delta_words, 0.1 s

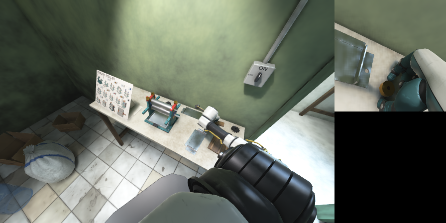R 323 703 540, 0 100 0, 70 0 71, 22, tips 15 21 125, 15 72 125, 6 44 74, -10 40 66, -22 39 60. Base. Head -34 47. Camera 720, 0 73 68, 100 0 0

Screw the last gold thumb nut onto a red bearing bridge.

R right 0 tipaway 0 close 1t501503500i500498500m500499499l500500500 B500500500 E501500
